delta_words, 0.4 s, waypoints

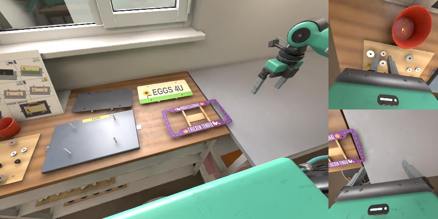R 425 351 434, 0 100 0, 96 0 28, 110. L -723 475 239, 1 100 1, 96 -1 27, 25. Base. Head -16 48. Camera 525, 0 75 67, 100 0 0

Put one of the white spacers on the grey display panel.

R right 0 tipaway 0 L right 1 down 23 tipaway 0 E500500
